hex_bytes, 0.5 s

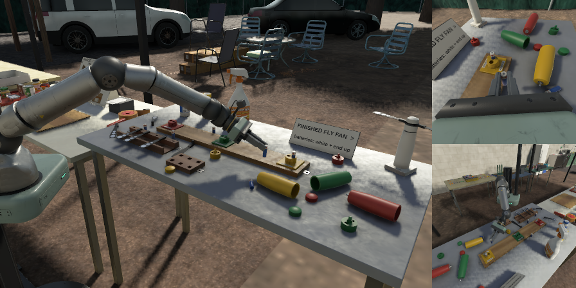R 162 478 1043, 81 51 -28, -33 0 -94, 12. Base. Camera 566, 0 41 91, 100 0 0

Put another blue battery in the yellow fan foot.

A2166CAE29F08706DAEB8800800800
